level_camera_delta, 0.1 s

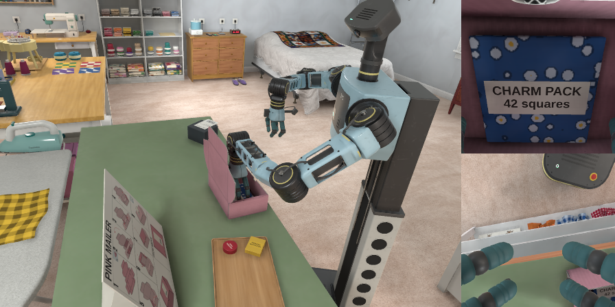R 213 626 1286, 0 100 0, 13 0 -99, 37, tips 18 -27 111, 19 27 111, -19 26 111, -19 -26 111. L 50 759 1055, 0 100 0, 38 0 -93, 112, tips 19 78 124, 19 -78 124, -19 -78 124, -19 78 124. Base. Camera 1655, 2 49 87, 100 -4 0

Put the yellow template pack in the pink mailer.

R500500500500500500500t500500500i500500500m500500499r500500500 L507439503500500500500t500499500i500500500m500500500r500499500 B500500500
